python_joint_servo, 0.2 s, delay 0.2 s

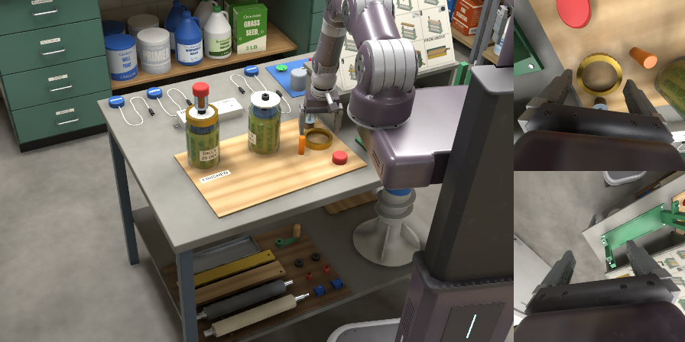R joints 17 20 7 113 0 40 -17, 403 -293 1142, 0 0 -100, 0 100 0, 94. L joints 0 73 21 64 0 22 -5, 504 185 815, 0 0 -100, 9 100 0, 94. Torso joints 852. Base. Camera -970 608 1879, 77 -12 -63, -14 -99 2
right.servo_j([0.295, 0.342, 0.121, 1.976, -0.001, 0.702, -0.295])
right.gripper.move(0.094)
left.servo_j([-0.008, 1.274, 0.364, 1.113, -0.001, 0.392, -0.080])
left.gripper.move(0.094)
torso.move(0.852)
base.move(0.000, 0.000, 0.000)

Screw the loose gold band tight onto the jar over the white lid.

left.servo_j([-0.008, 1.295, 0.358, 1.095, -0.001, 0.395, -0.080])
